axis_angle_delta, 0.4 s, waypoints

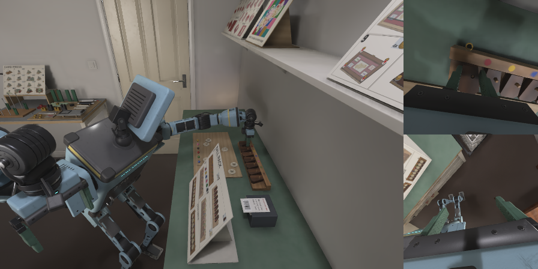R 376 -381 385, 0 0 -100, 0 -100 0, 110. L 523 676 49, -1 1 -100, 51 -86 -1, 39. Base. Camera 794 -489 793, -41 76 -51, 88 47 0

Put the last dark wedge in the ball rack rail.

right position: 0.0 0.0 0.0; rotation: 0.97 0.15 -0.21 0.1
left position: 0.0 0.0 -1.0; rotation: -0.52 0.63 -0.57 0.8; gripper: 2.9
base: 0.0 -0.1 0.0
